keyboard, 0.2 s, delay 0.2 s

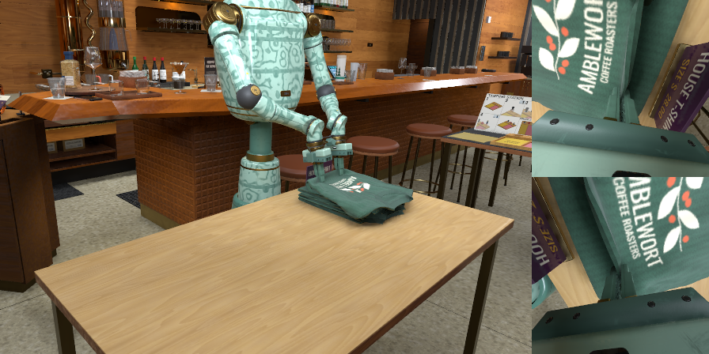R 230 504 1607, 20 97 -12, 68 -22 -70, 5. L 322 503 1704, 9 98 -20, -68 21 70, 4. Base. Camera 597, 1 30 95, 100 -3 0

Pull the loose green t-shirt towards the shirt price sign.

R> a4 w5 i1 j1 x1 L> a5 f1 w4 i1 j1 x3
